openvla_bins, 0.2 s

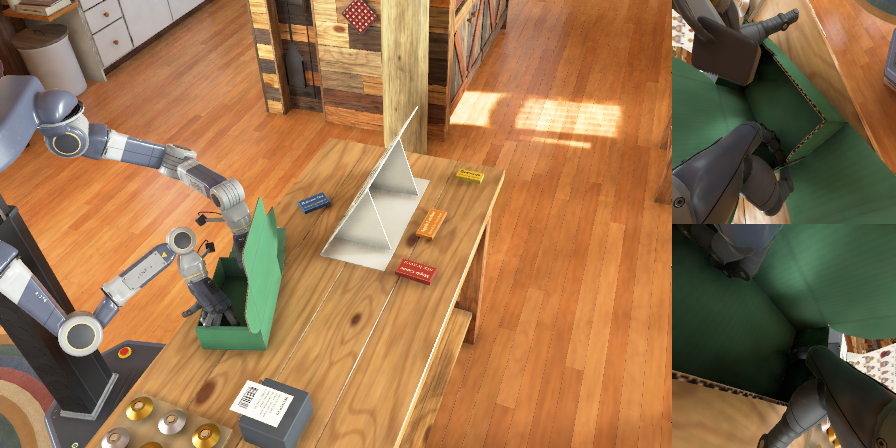R -310 262 1468, -23 92 32, 92 31 -25, 96, tips 22 -34 112, 25 117 119, 14 112 123, -9 41 67, -19 40 60. L -204 120 1611, 38 45 80, -5 -86 51, 25, tips 18 -37 108, 19 -52 106, 10 -101 125, -12 -107 121, -28 -100 104. Base. Camera 1169, -9 -75 -66

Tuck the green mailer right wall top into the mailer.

127 125 127 128 127 127 255 127 127 127 129 128 128 129 129 128 128 128 128 127 128 128 128 128 128 128 128 128 27 128 128 128 128 128 128 128 128 128 128 128 128 128 128 128 128 128 128
